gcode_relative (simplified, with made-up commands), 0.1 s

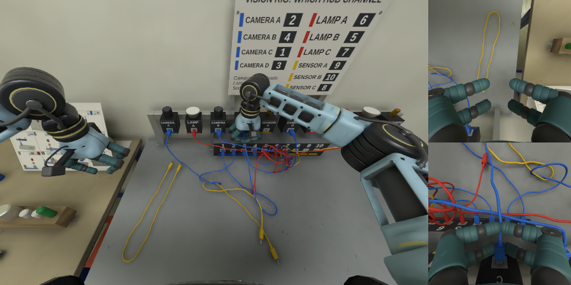R 526 -117 159, 0 -1 -100, -3 100 -1, 0, tips 19 -5 107, 19 6 108, -19 13 108, -19 -13 108. L 349 291 236, 0 0 -100, 0 100 0, 25, tips 19 21 109, 19 -21 109, -19 -21 109, -19 20 109. Base. Head 0 47. Camera 132 1 572, 68 0 -73, 0 -100 0

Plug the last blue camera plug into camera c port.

T1 G91 G1 X2.8 Y0.0 Z-0.2 A0.0 B0.0 C0.0 S0.1
T2 G91 G1 X0.0 Y0.0 Z0.0 A0.0 B0.0 C0.0 S26.1
